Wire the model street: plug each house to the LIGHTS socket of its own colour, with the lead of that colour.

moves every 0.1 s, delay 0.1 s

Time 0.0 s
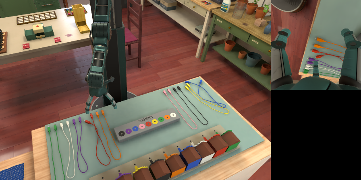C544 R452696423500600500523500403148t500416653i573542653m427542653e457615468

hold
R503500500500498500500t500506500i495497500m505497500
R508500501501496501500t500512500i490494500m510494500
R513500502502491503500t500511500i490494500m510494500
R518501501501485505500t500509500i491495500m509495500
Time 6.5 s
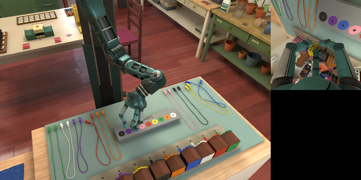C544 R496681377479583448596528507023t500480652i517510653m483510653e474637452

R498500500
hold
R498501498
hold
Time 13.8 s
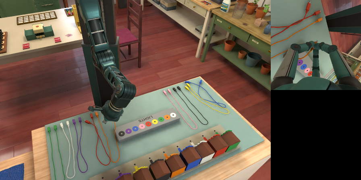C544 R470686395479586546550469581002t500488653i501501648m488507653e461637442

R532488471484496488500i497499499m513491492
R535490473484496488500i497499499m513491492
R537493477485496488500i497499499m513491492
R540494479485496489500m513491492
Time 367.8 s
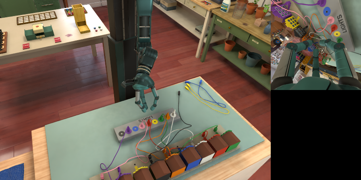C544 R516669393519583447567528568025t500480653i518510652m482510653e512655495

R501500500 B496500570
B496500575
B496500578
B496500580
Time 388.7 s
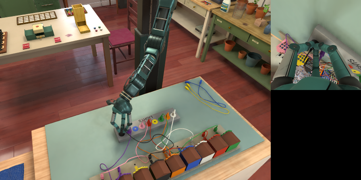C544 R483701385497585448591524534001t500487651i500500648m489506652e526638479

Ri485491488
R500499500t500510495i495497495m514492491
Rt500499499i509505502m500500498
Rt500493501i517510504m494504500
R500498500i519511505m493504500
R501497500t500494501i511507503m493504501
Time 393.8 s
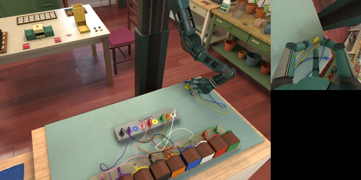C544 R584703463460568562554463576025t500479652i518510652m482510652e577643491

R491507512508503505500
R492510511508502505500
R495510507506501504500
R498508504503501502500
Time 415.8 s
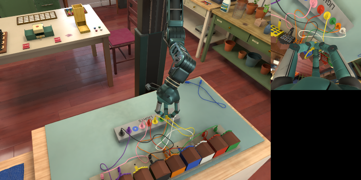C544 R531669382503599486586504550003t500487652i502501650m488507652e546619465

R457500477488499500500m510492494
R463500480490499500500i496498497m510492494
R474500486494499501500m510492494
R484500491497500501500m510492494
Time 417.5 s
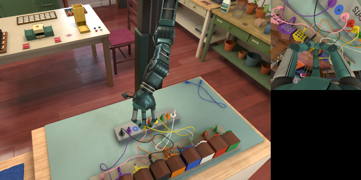C544 R509669369503594467585515550004t500486652i503502650m488507652e535618462

Rm507493496e500511500
Rm507493496e500512499
Rm507493495e500513499
Rm507493495e499514499
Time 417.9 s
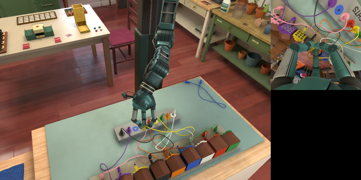C544 R509669369503594467585515550004t500486652i503502650m488507653e535622462

Rm507493495e499514498
Ri500499500m507493496e499514498
Rm507493496e499515497
Rm507493496e499515497
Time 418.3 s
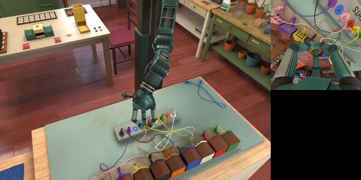C544 R509669369503594467585515550004t500486652i503502650m488507652e535628461

R500499500m507493496e499515496
Rm507493496e499515496
Rm507493496e499515496
Rm507493495e499514496
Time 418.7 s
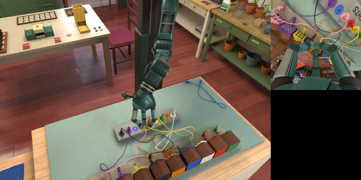C544 R509669369503594467585515550004t500486652i503502650m488507652e534635460

Rm507493495e499513495
Rm507493495e499513495
Rm507493496e499513495
Rm507493496e499513495
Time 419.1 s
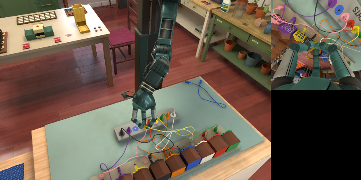C544 R509669369503594467585515550004t500486652i503502650m488507652e534641458

Rm507493496e499512495
Rm507492496e499511495
Rm507492496e499510495
Rm507492495e499510495
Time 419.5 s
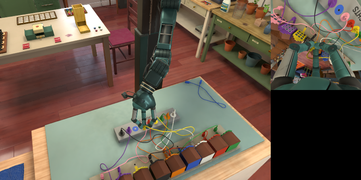C544 R509669369503594467585515550004t500486652i503502650m488507652e533646455

Rm507492495e499510495
Rm507492495e499510495
Ri500499500m507492496e499510494
Rm507492496e499510494
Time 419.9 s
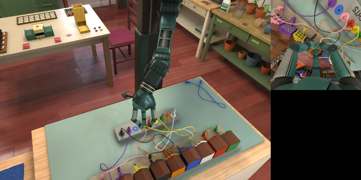C544 R509669369503594467585515550004t500486652i503502650m488507652e533650453

Rm507492495e499509494
Ri500499500m507492495e499508494
Ri500499500m507492495e499508495
Ri500499500m507492495e499508495
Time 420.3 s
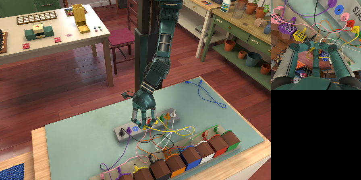C544 R509669369503594467585515550004t500486652i503502650m488507653e533654451

Ri500499500m507492495e499508495
Ri500499500m507492495e499507495
R500500500i500499500m506492495e499507495
Ri500499500m506492496e499507495
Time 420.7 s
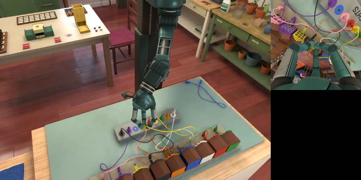C544 R509669369503594467585515550004t500486652i503502650m488507652e532657449

Ri500499500m507492496e499506496
Ri500499500m507492496e499504497
Ri500499500m507492495e499503498
Ri500499500m507492495e500503498
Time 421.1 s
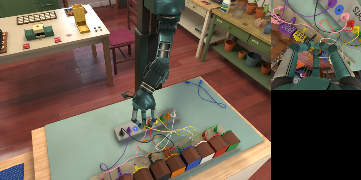C544 R509669369503594467585515550004t500486652i503502650m488507653e532660447

Ri500499500m507492495e500504499
R501501500i500499499m507492495e500503498
Ri500499499m507492495
R500501500i501499500m507492495e499502499
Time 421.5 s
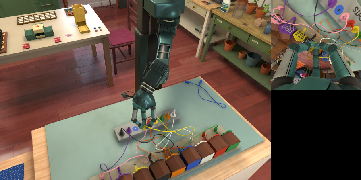C544 R509669369503594467585515550004t500486652i503502650m488507652e532661446

Ri500499500m507492495
Ri500499500m507492495e499502499
Ri500499500m506492495
Ri500499500m506492495
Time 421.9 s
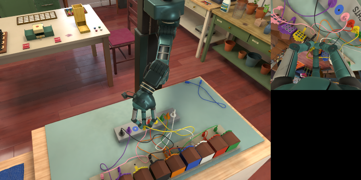C544 R509669369503594467585515550004t500486652i503502650m488507652e532661445

Ri500499500m507492496
Ri500499500m507492496
Ri500499500m507492496
Ri500499500m507492495
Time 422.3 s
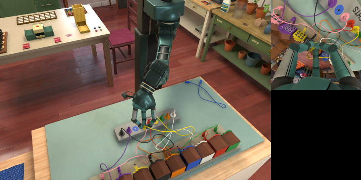C544 R509669369503594467585515550004t500486652i503502650m488507652e531661445

Ri500499500m507492495
R497500497i500499500m507492495
R490501492499500500500i500499500m507492496
R484502482496499500500i500499500m507492496
R482503471493499500500i500499500m507492496
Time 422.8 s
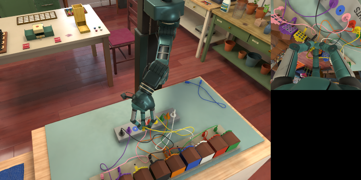C544 R507669368503594467585515550004t500486652i503502650m488507652e531660445

R483506464492499501500t499507497i500498499m507492495
R486509461491499501500t499508496i499498498m508491494
R490517465491499501500t499509496i497497498m510490493
R495532477491499501500t499509496i497497498m510490493
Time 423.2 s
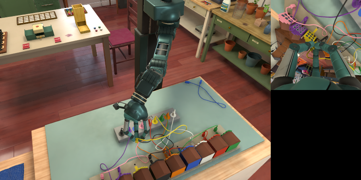C544 R500672353503591458584520550004t500486652i503502650m488507652e527651445

R498544489491499500500i498497498m509490493
R499549497492500500500t499507497i499498499m508491494
R499542500494500500500t499506498i502499501m506493496
R500531501496500500500i502499501m506493496
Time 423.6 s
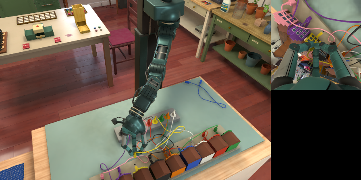C544 R499685347504586449584525549003t500486652i503501650m488507652e527664447

R500520501497500500500t499507496i501499500m506493495
R501513500t499507496i501499499m507493495
R500508500i501498500m507493496
Rt499507497i501499500m507493496
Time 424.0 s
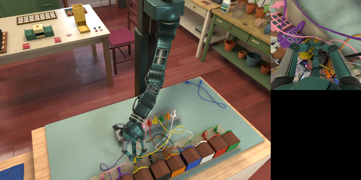C544 R499698347504583444584528547004t500486652i503502650m488507652e527673449

Rt499507497i501498500m507493496
Rt500505498i497498498
hold
R500501500t500507497i495497497m510494495
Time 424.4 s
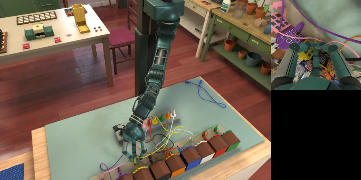C544 R499699347504583444584528547004t500486652i503502650m488507652e527673449

R500502500502500500500t500509496i493496496m512493493
R500504501504500500500
R501503501504500500500t500510495
R501505502504500500500
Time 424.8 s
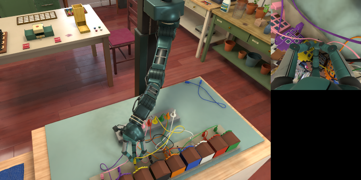C544 R499699347504584446584527548003t500486652i502501649m488507652e527672449

R500505501m513493493
R500505500
R502504500
R502503500
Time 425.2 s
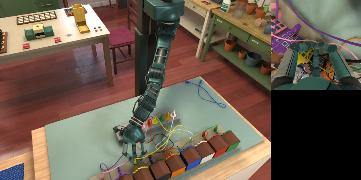C544 R499702348504586449584525549003t500487652i502501649m488507652e527670448

R498503500i493496496
R496503500t500511494i492495494m515491491
R500503499t500513494i490494493m517490490
R503503499t500514493i489494492m518490489
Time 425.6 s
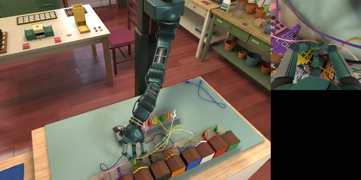C544 R499702348504586449584525549002t500487652i501501649m488507652e527670448

R501503499
R499504499
R499505498
R500506499
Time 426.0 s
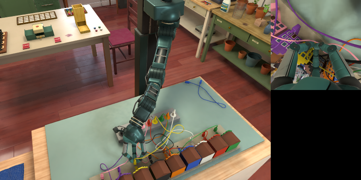C544 R499702347504586449584525549002t500487652i501501649m488507652e527670448

hold
R501506499
hold
hold
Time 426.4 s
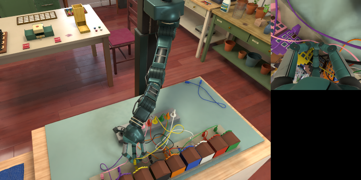C544 R499702347504586449584526549002t500487652i501500649m488507652e527670448

R500509499500500500500t500516492i487492490m520488487
R500511499499500500500t500519490i484491487m524486484
R501513500498500500500t500519489i483490486m524486483
R500515499498500499500
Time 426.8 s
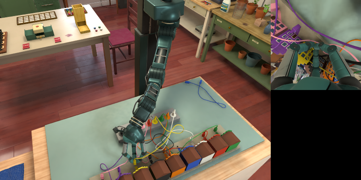C544 R499702348503585447583527548001t500487652i501500648m488507652e527671449

R499515497502500497500
R499513496505500495500
R501512495507500499500
R502513496506500504500
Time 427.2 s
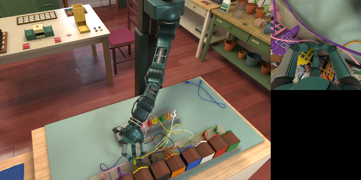C544 R498703348506585447584524548001t500487652i500500648m489507652e526670449

R504514497502500506500
R504515499499500506500
R502515499499500501500
R500514498501500496500
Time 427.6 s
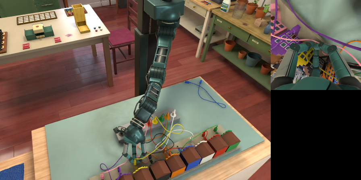C544 R499703348500586448582529548001t500487652i500500648m489507652e528671448

R500514497
hold
hold
R501515498499500499500t500520489i482490486m525485482
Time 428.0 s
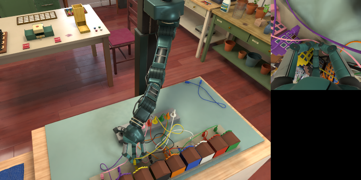C544 R499703348503585448583527548001t500487652i500500648m489507652e528671449

R500515498498500498500t500521488i482489485m526485481
R499515497501500496500
R499514496505500495500
R501514495507500499500
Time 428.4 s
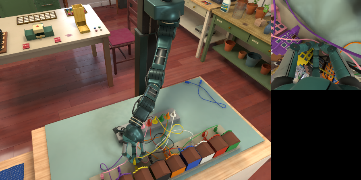C544 R499704348505584445584526547001t500488652i500500648m489507652e527673449

R502514495507500504500
R504515497503500507500
R504516498499500506500
R502515499499500501500
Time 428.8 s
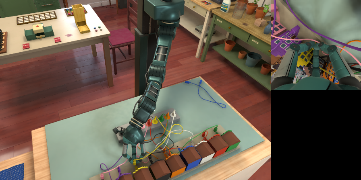C544 R499704347502586450583527549001t500488652i500500648m489507652e528668448

R500512498500500496500
R499512498
R500512498502500498500
R500512498
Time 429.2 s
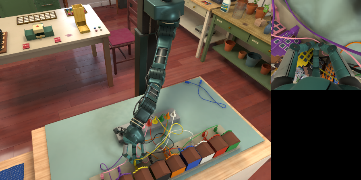C544 R499704347502585447583527548001t500488652i500500648m489507652e528671449

hold
R500511498
R500505498
R501499499
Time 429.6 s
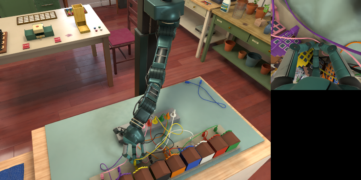C544 R499704347503586448583527548001t500488652i500500648m489507652e528671448

R501498499
R501498499
hold
Rt500519489i483490486m524486483
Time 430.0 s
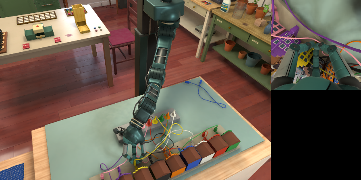C544 R499704347503586450583526549001t500487652i501500648m489507652e528670448

Rt500521488i481489484m527485481
Rt500519489i483490486m525486482
R500500500t500510494i495497494m514492490
Rt500498499i510506502m500500498
R500499500t500493501i517510504m494503501
Rt500492501i519511506m493504501
R500497501t500493501i511506503m494504501
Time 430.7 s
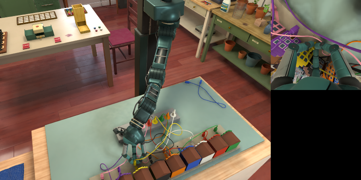C544 R499704347503586449583526549010t500484651i507504649m487508651e528670448

R500497501t500498500m497502500
R500498500m499500500
Rm501500500
R500499500
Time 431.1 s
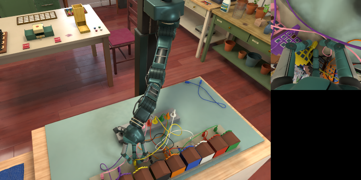C544 R499703347503586449583526549025t500479652i518510652m482511652e528670448

hold
hold
hold
R500494503
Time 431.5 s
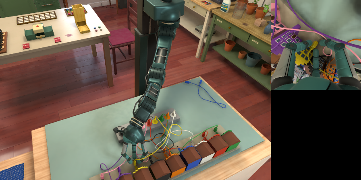C544 R499702347503586449583526549025t500479652i518510652m482510652e528670448

R499485505
R499475506
R500466506501500500500
R500459506502500500500
